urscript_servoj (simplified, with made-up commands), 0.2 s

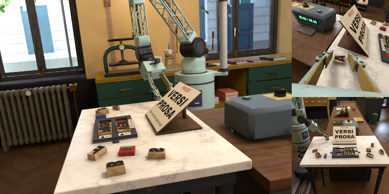R joints 34 39 145 108 47 -6, 587 -88 55, 54 48 -69, 67 -74 0, 68. Torso joints 196. Base. Camera 1795 174 356, -93 -29 -23, -28 96 -8
servoj([0.5898, 0.6796, 2.5387, 1.8864, 0.8273, -0.1003])
rq_move(157)
set_torso([0.196])
set_base([0.000, 0.000, 0.0000])

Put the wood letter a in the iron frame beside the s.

servoj([0.5883, 0.7018, 2.5392, 1.9046, 0.8311, -0.1243])
